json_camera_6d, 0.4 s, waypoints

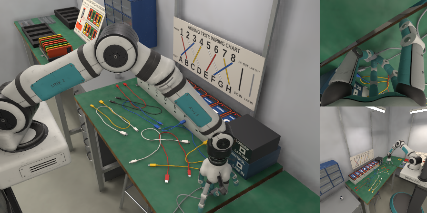R 186 296 1022, 1 83 56, -61 -44 66, 10, tips 0 -14 146, 89 -29 145, 7 11 146, -7 11 146, -89 -29 145. Base. Camera 861, -1 -82 -57
{"arm": {"position": [0.186, 0.296, 1.022], "rotation": [-0.791, 0.348, -0.503, -0.612, -0.442, 0.656], "gripper": 0.010, "thumb": [0.000, -0.014, 0.146], "index": [0.089, -0.029, 0.145], "middle": [0.007, 0.011, 0.146], "ring": [-0.007, 0.011, 0.146], "little": [-0.089, -0.029, 0.145]}, "base": [0.000, 0.000, 0.000]}

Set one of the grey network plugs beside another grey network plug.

{"arm": {"position": [0.208, 0.302, 1.048], "rotation": [-0.783, 0.357, -0.510, -0.623, -0.443, 0.645], "gripper": 0.000, "thumb": [0.000, 0.004, 0.134], "index": [0.089, -0.029, 0.145], "middle": [-0.002, -0.003, 0.137], "ring": [0.002, -0.003, 0.137], "little": [-0.089, -0.029, 0.145]}, "base": [0.000, 0.000, 0.000]}
